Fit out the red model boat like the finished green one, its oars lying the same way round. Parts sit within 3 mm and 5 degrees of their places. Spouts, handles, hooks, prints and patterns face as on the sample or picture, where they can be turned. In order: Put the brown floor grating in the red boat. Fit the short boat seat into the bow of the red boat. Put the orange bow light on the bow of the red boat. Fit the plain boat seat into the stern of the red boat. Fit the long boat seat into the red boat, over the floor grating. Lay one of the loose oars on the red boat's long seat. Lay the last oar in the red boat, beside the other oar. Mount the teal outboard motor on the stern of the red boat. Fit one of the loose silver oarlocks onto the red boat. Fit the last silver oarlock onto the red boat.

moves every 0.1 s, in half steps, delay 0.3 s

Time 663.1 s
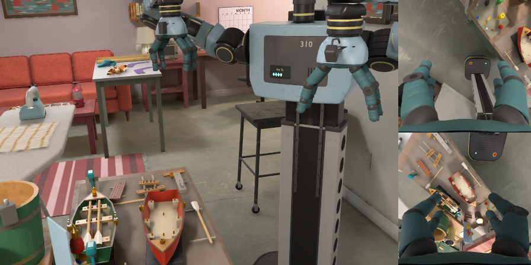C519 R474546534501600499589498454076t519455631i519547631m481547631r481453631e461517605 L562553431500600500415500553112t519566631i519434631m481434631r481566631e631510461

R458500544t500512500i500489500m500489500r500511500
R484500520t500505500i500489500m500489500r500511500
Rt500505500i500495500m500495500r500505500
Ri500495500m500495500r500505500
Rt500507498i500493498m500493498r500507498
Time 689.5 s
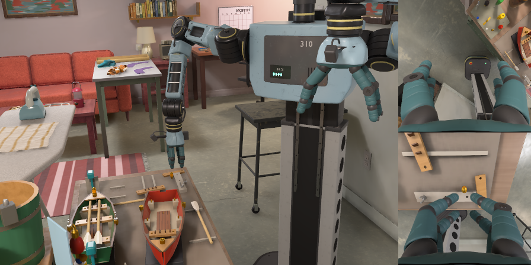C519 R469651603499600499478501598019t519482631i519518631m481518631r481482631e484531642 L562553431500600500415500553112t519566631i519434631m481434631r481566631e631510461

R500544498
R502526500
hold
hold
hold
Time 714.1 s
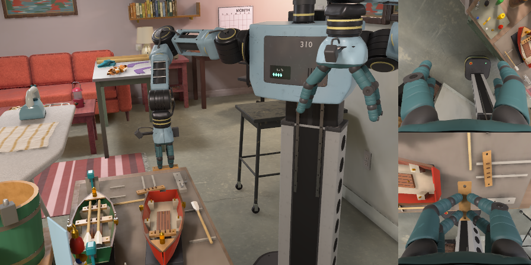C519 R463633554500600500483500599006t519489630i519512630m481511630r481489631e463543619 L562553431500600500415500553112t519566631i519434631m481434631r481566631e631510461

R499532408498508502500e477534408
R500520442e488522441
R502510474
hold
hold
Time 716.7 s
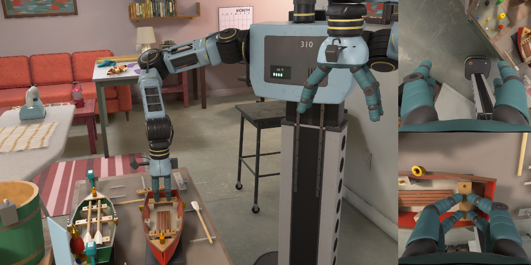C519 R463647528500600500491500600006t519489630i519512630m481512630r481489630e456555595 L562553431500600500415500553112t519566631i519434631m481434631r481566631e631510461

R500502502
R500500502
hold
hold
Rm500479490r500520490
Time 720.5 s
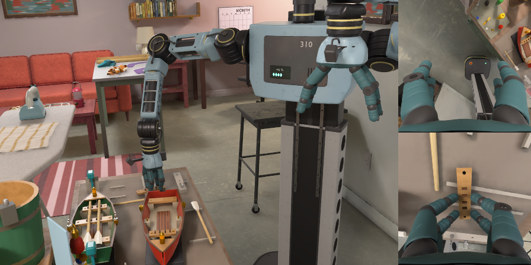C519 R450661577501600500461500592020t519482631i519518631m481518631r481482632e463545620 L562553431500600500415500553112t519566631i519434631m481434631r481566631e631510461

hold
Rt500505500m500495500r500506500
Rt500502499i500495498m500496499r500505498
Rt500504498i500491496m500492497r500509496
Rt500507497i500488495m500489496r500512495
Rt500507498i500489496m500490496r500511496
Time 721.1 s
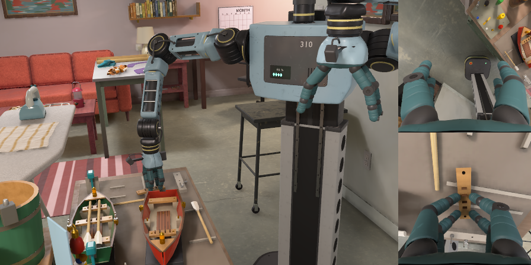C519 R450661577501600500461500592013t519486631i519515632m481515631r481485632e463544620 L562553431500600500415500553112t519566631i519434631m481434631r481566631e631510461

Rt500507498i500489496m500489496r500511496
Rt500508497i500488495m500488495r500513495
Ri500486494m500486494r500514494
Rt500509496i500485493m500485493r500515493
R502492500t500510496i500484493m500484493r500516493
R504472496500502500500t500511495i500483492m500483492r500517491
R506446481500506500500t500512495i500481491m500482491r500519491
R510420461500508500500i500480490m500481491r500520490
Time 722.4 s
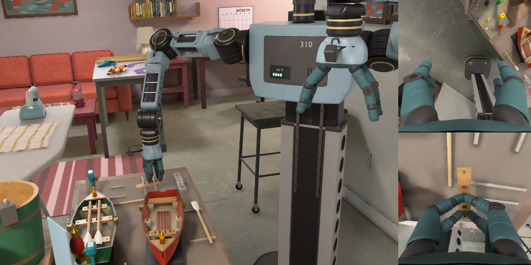C519 R451649571500600500465500594000t519494628i519505628m481511630r481489631e465540623 L562553431500600500415500553112t519566631i519434631m481434631r481566631e631510461

hold
Rt500504498i500491495m500485493r500516492
Rt500497501i500501500m500495498r500507497
Rt500495502i500504501m500497499r500504498
hold
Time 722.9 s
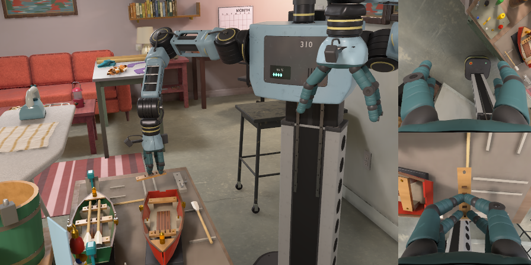C519 R454639562500600500470500595000t519494628i519505628m481511630r481489631e465540623 L562553431500600500415500553112t519566631i519434631m481434631r481566631e631510461

Rt500499500i500501500m500495498r500506497
Rt500506497i500491496m500487494r500514494
Rt500512494i500483491m500479489r500521489
hold
Rt500503499i500492497m500486494r500515493
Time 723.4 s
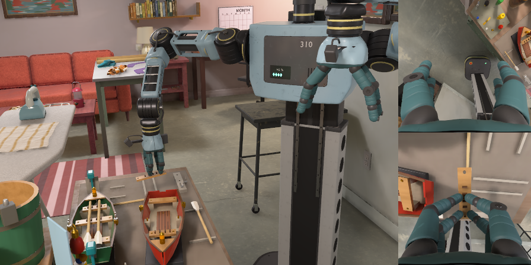C519 R454639562500600500470500595003t519489630i519508629m481512631r481489631e465540623 L562553431500600500415500553112t519566631i519434631m481434631r481566631e631510461

Rt500496502i500502501m500496498r500506498
Rt500495502i500504501m500497499r500504498
Ri500504501
Rt500502499i500497498m500491496r500510496
Rt500509496i500487494m500483492r500518492
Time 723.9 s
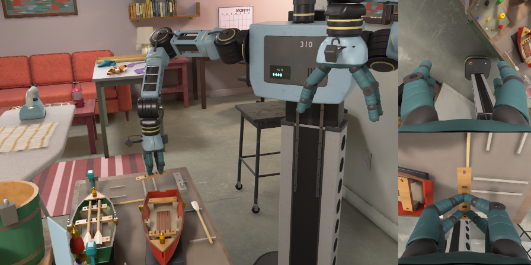C519 R454639562501600500470500595000t519492628i519505628m481512630r481489631e465540623 L562553431500600500415500553112t519566631i519434631m481434631r481566631e631510461

Rt500511495i500483491m500479489r500521489
Rt500508497i500488494m500481491r500520490
Rt500500501i500498499m500491496r500511495
Rt500495502i500504502m500498499r500504498
hold
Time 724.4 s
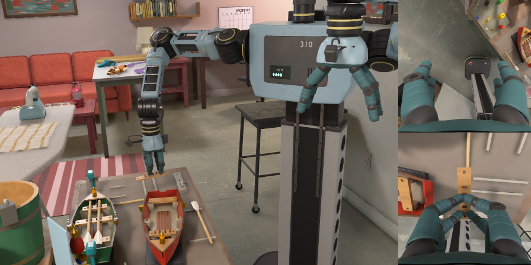C519 R454639562500600500470500595000t519493628i519505627m481511630r481489631e465540623 L562553431500600500415500553112t519566631i519434631m481434631r481566631e631510461

Rm500497499
Rt500503499i500496498m500491497r500510496
Rt500509496i500487493m500483492r500518492
Rt500512494i500483491m500479489r500521489
Rt500509496
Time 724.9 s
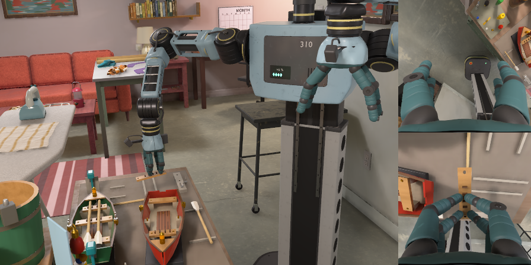C519 R454639562500600500470500595003t519489630i519508629m481512630r481490630e465540623 L562553431500600500415500553112t519566631i519434631m481434631r481566631e631510461

Rt500503499i500493497m500486494r500516493
Rt500496502i500503502m500496499r500506498
Rt500495502i500504502m500498499r500504498
Rm500497499r500504498
Rt500502499i500497498m500491496r500510496
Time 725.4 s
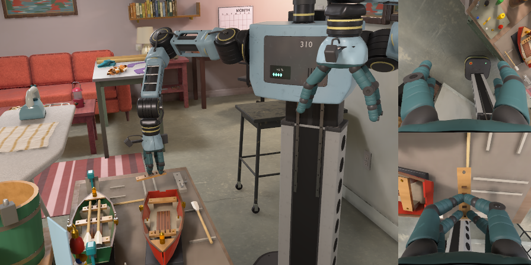C519 R454639562500600500470500595000t519493628i519505628m481511630r481489631e465540623 L562553431500600500415500553112t519566631i519434631m481434631r481566631e631510461

Rt500509496i500487493m500483492r500518491
Rt500512494i500483491m500479489r500521489
Rt500509496
Rt500502500i500494498m500488495r500513494
Rt500495502i500504501m500497499r500504498
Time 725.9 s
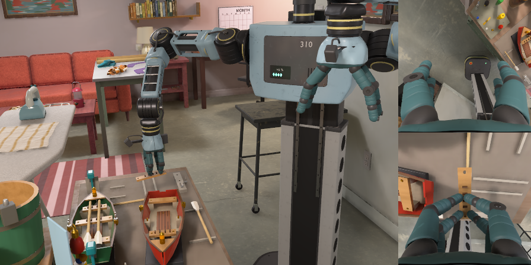C519 R454639562500600500470500595000t519493628i519505628m481512630r481489631e465540623 L562553431500600500415500553112t519566631i519434631m481434631r481566631e631510461

hold
Ri500504501
Rt500501500i500498499m500493497r500508497
Rt500508497i500488495m500485493r500516493
Rt500512495i500483492m500479490r500521489
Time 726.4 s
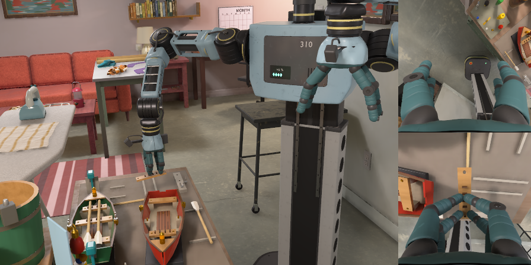C519 R454639562500600500470500595001t519490629i519507628m481512630r481489631e465540623 L562553431500600500415500553112t519566631i519434631m481434631r481566631e631510461

hold
Rt500505498i500491496m500484493r500517492
Rt500498501i500501501m500494498r500508497
Rt500495502i500504502m500498499r500504499
Ri500504501r500504498
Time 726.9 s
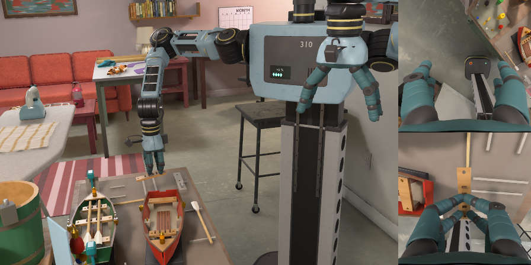C519 R454639562500600500470500595000t519493628i519505628m481511630r481489631e465540623 L562553431500600500415500553112t519566631i519434631m481434631r481566631e631510461

hold
Rt500505498i500493497m500489495r500512495
Rt500511495i500484492m500480490r500520490
Rt500512494i500483491m500479489r500521489
Rt500506497i500489494m500482491r500519491
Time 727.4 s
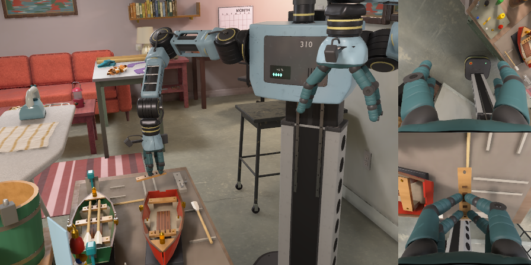C519 R454639562500600500470500595003t519489630i519508629m481512631r481490631e465540623 L562553431500600500415500553112t519566631i519434631m481434631r481566631e631510461

Rt500499500i500499499m500492497r500510496
Rt500495502i500504501m500497499r500504498
hold
Rm500497499
Rt500505498i500494497m500489495r500512494
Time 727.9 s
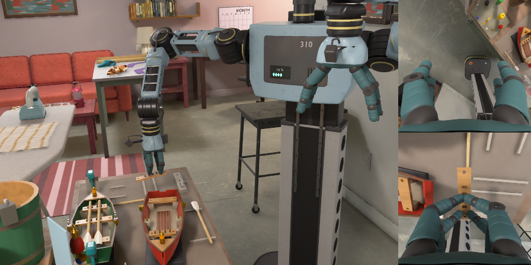C519 R454639562500600500470500595000t519493628i519505628m481511630r481489631e465540623 L562553431500600500415500553112t519566631i519434631m481434631r481566631e631510461

Rt500511495i500485493m500481491r500520490
Rt500511495i500484492m500479490r500521489
Rt500507497i500489495m500481491r500520491
Rt500501500i500499500m500490496r500510496
Rt500496502i500506503m500497499r500504499
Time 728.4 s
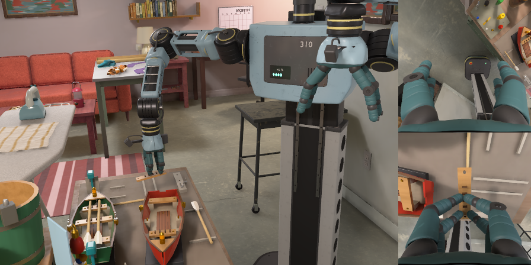C519 R454639562500600500470500595000t519493628i519504627m481512631r481490630e465540623 L562553431500600500415500553112t519566631i519434631m481434631r481566631e631510461

Ri500505502
Rt500497501
Rt500503499i500496498m500491496r500510496
Rt500509495i500487493m500483491r500518491
Rt500512494i500483491m500479489r500521489
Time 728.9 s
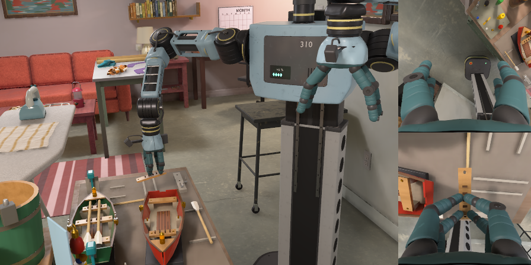C519 R454639562500600500470500595001t519490630i519507629m481512631r481490631e465540623 L562553431500600500415500553112t519566631i519434631m481434631r481566631e631510461

Rt500508496i500488494m500481491r500519490
Rt500500501i500499500m500490496r500510496
Rt500495502i500505502m500497499r500504498
Ri500505502
hold
Rt500503498i500496498m500491496r500509496
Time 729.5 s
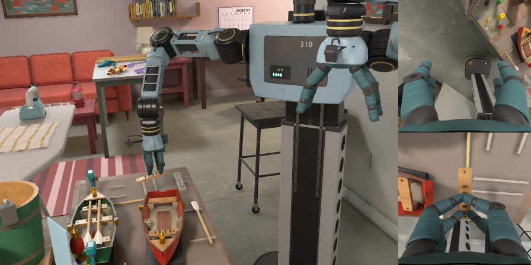C519 R454639562500600500470500595000t519492629i519505628m481512631r481490631e465540623 L562553431500600500415500553112t519566631i519434631m481434631r481566631e631510461

Rt500510496i500487494m500482492r500517492
Rt500512494i500483491m500479489r500521489
Rt500508497i500488494m500481490r500519490
Rt500501500i500499500m500490496r500510496
Rt500496502i500505502m500496499r500503499
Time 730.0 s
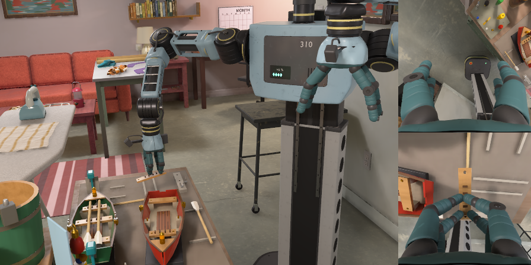C519 R454639562500600500470500595000t519493628i519504627m481512631r481490630e465540623 L562553431500600500415500553112t519566631i519434631m481434631r481566631e631510461

Ri500505502
Rt500497501
Rt500503499i500496498m500491496r500510496
R502500504t500509496i500487494m500483492r500517492
R498514518500496500500t500511495i500483491m500479489r500521489
R494532539500492500500i500486493
R489548555500488502500t500503499i500495498m500486494r500514494
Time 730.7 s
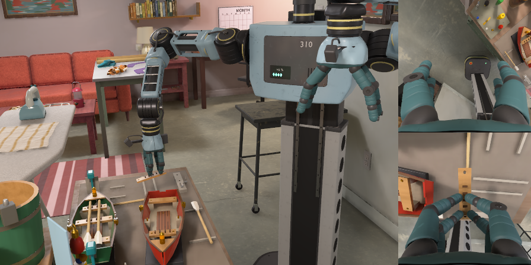C519 R454639562500600500470500595002t519489630i519508629m481512631r481490631e465540623 L562553431500600500415500553112t519566631i519434631m481434631r481566631e631510461

R488556563500486502500t500496501i500505502m500496498r500504498
R488562559500488502500i500506502r500504499
R491564551m500497498
R493556537t500503499i500496498m500490496r500510496
R496544520t500509496i500486493m500482491r500518490
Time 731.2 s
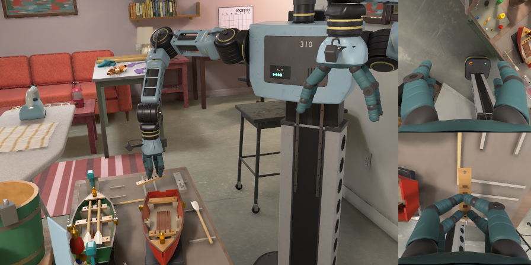C519 R451648571500600500463500593000t519491629i519505628m481512631r481490631e466540624 L562553431500600500415500553112t519566631i519434631m481434631r481566631e631510461

R499534510t500511495i500483491m500479489r500521488
R502526504i500487493
R502516502t500503499i500495498m500486494r500514494
R502508502t500496502i500505502m500496499r500504498
Rt500496502i500506503m500497499
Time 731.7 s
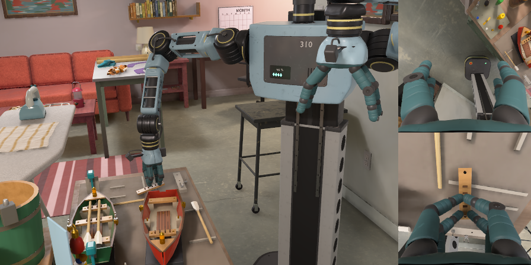C519 R450659577500600500461500592000t519492628i519504627m481512630r481490631e464543621 L562553431500600500415500553112t519566631i519434631m481434631r481566631e631510461

hold
Rt500501500i500503501m500495498r500504498
Rt500507497i500495498m500488495r500511495
Rt500512494i500488494m500482491r500517491
Ri500488494
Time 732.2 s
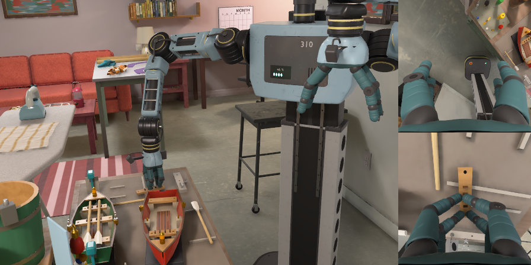C519 R450660577499600500461500592000t519488630i519504627m481510630r481493629e464544621 L562553431500600500415500553112t519566631i519434631m481434631r481566631e631510461

Rt500506498i500493498m500490495r500510495
Rt500502499i500499500m500494497r500505497
R502502500t500494501i500509503m500504500r500494501
Rt500489502i500516504m500512502r500486502
R502500500i500518505m500512502r500486503
R500496502i500519506
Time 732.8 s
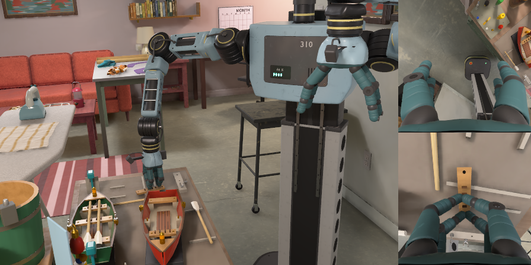C519 R450660577499600500461500592000t519491629i519503626m481507629r481495628e464544620 L562553431500600500415500553112t519566631i519434631m481434631r481566631e631510461

R496494500i500518506r500495501
R492490501i500516505
R492490499t500501500i500513504
R494492499m500500501
R498494498i500504501
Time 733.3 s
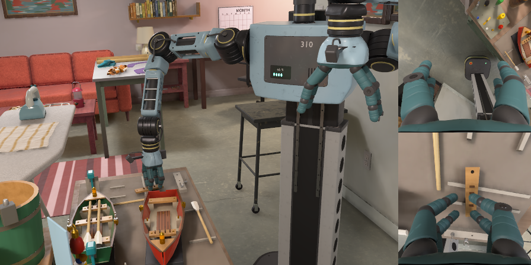C519 R449659576499600500461500592020t519480631i519517630m481519631r481481631e464543621 L562553431500600500415500553112t519566631i519434631m481434631r481566631e631510461

Ri500494499m500499500r500501500
Ri500492498
Ri500492498
Ri500495499
hold
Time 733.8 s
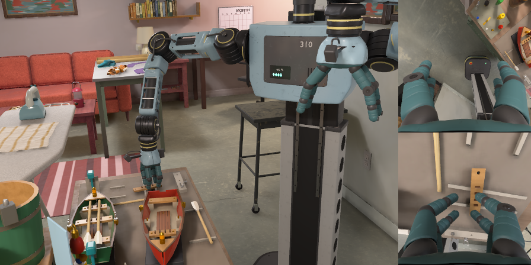C519 R448658576500600500461500592027t519481631i519525633m481519631r481481631e464543621 L562553431500600500415500553112t519566631i519434631m481434631r481566631e631510461

hold
R502498502
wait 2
R493486507
R481474514498500498500
R468472521
R464480526
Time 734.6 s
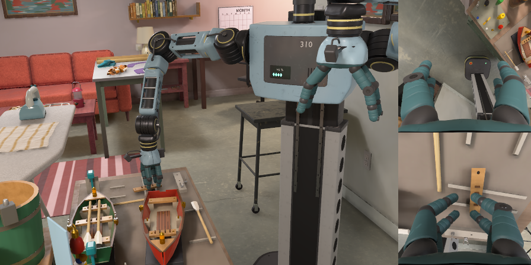C519 R448658576500600500461500592021t519482631i519518631m481518631r481482631e464543621 L562553431500600500415500553112t519566631i519434631m481434631r481566631e631510461

R472490519
hold
hold
hold
R502498502
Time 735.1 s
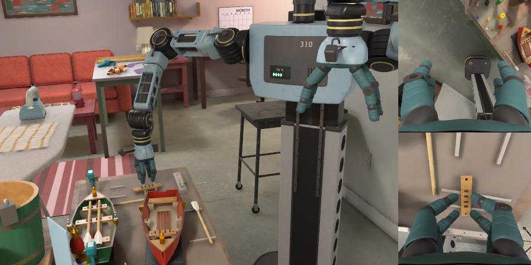C519 R442654580501600499461501592021t519482631i519518631m481518631r481482631e465540623 L562553431500600500415500553112t519566631i519434631m481434631r481566631e631510461

hold
R502508502500502500500
R502528500502504500500
R502540498
R502538500
R502526502
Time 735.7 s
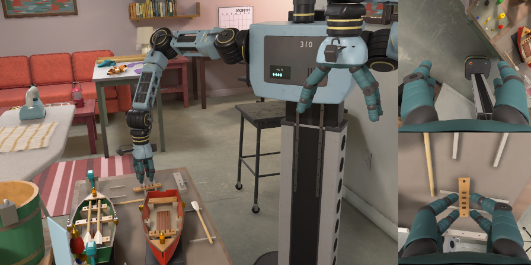C519 R441655580501600499462501592021t519482631i519518631m481518631r481482631e465541623 L562553431500600500415500553112t519566631i519434631m481434631r481566631e631510461

R502514502
hold
hold
hold
R502498500
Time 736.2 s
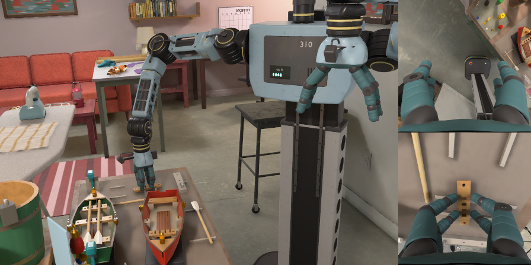C519 R441661580501600500463500593021t519482631i519518631m481518631r481482631e463544620 L562553431500600500415500553112t519566631i519434631m481434631r481566631e631510461

Rt500504500i500494500m500495500r500505500
hold
Rt500504500
Rt500502499i500495498m500497499r500503499
Rt500504498i500491496m500493497r500507497
hold
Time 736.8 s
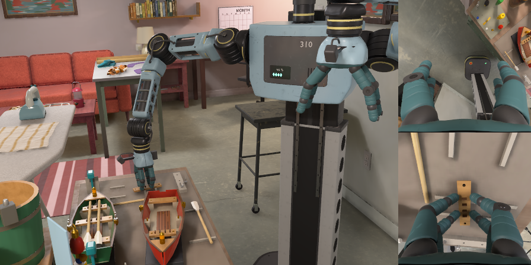C519 R441661580501600500463500593016t519484631i519516632m481516631r481484631e463544620 L562553431500600500415500553112t519566631i519434631m481434631r481566631e631510461

Rt500505499i500491497m500492497r500508497
Rt500505499i500493498m500492498r500508498
Rt500506499i500491497m500491497r500509497
Rt500507498i500490496m500490496r500511496
Rt500507497i500489495m500489495r500512495
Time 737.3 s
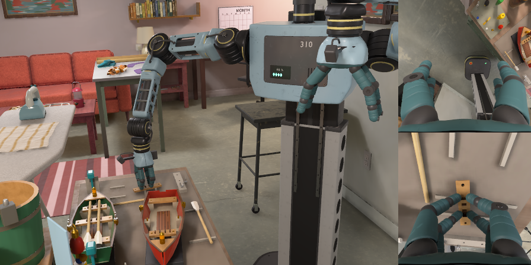C519 R441661580501600500463500593007t519487630i519510629m481511630r481488630e463544620 L562553431500600500415500553112t519566631i519434631m481434631r481566631e631510461

R502490498t500508496i500487494m500487494r500513494
R503470494500502500500t500509496i500486493m500486493r500514493
R508442479500506502500i500485493m500485493r500516493
R512418459500508502500t500510496i500483492m500484492r500517492
R518402436500510500500i500482491m500483491r500518491
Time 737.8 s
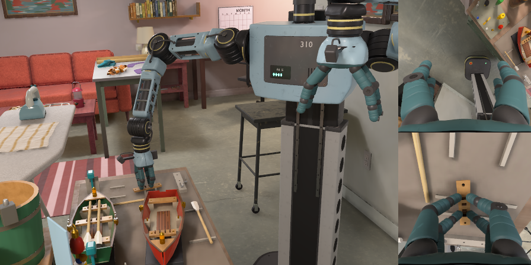C519 R442660580501600500463500593006t519488630i519510630m481511630r481488630e464544620 L562553431500600500415500553112t519566631i519434631m481434631r481566631e631510461

R522398418500512500500t500511495i500481490m500482491r500519490
R527412401500512500500
R529434387500514500500
R534460376500514498500
R536480368500514498500
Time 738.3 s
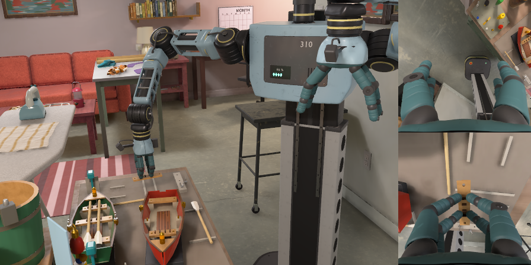C519 R444645570500600500468500595006t519488630i519510630m481511630r481488630e465539624 L562553431500600500415500553112t519566631i519434631m481434631r481566631e631510461

R537492364500512500500
R537496364500512500500e464554401
R537498364498512500500e469544388
R537498366498512500500e479544383
R537498366498512502500e487540381
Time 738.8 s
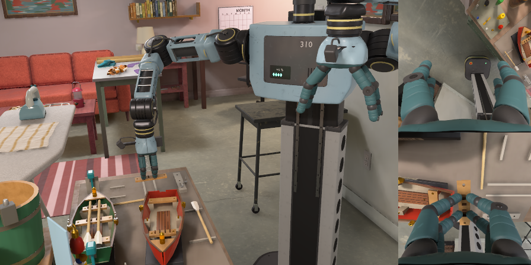C519 R452636541501600501479499598006t519488630i519510630m481511630r481488630e458549608 L562553431500600500415500553112t519566631i519434631m481434631r481566631e631510461

R537500366498512502500
R533514378498512502500
R527534403498510500500
R520540436
R511528469
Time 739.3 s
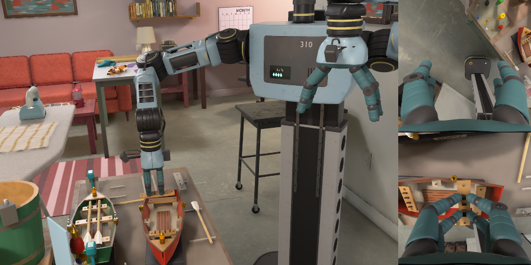C519 R461636512500600501488499599006t519488630i519510630m481511630r481488630e456558582 L562553431500600500415500553112t519566631i519434631m481434631r481566631e631510461

R505512491
hold
hold
hold
hold
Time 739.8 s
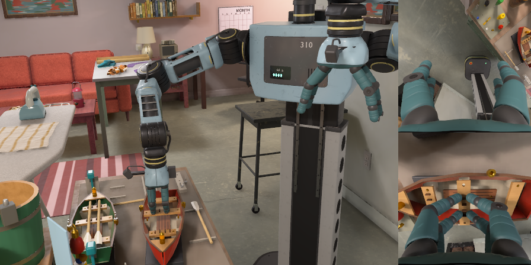C519 R464642501500600500491500600006t519488630i519510630m481511630r481488630e458562574 L562553431500600500415500553112t519566631i519434631m481434631r481566631e631510461

hold
R500506502500502502500
R500512502
R500514502
R502512500
R500510502
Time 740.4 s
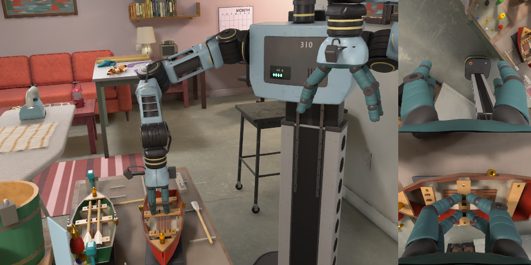C519 R464642501500600500492500600006t519488630i519510630m481511630r481488630e458562574 L562553431500600500415500553112t519566631i519434631m481434631r481566631e631510461

R500508502
R500506502
hold
hold
hold
